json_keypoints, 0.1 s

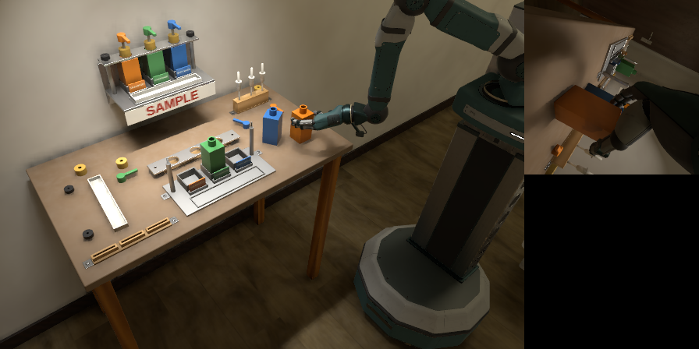R 395 -446 935, 3 -95 -32, 100 2 2, 82, tips 15 -2 124, 21 96 125, 4 96 125. Base. Camera 1219 369 1720, -46 -58 -67, -79 61 2
{"arm": {"points": [392.0, -332.3, 973.1, 344.1, -447.0, 933.5, 446.5, -444.8, 935.5], "thumb": [15.0, -1.8, 124.1], "index": [20.7, 95.6, 125.4], "middle": [3.9, 95.7, 125.4]}, "base": [0.0, 0.0, 0.000]}

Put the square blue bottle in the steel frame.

{"arm": {"points": [391.1, -325.8, 1002.6, 344.0, -440.8, 962.9, 446.1, -437.9, 965.0], "index": [20.7, 95.4, 125.5], "middle": [3.9, 95.5, 125.4]}, "base": [-0.1, 0.0, 0.000]}
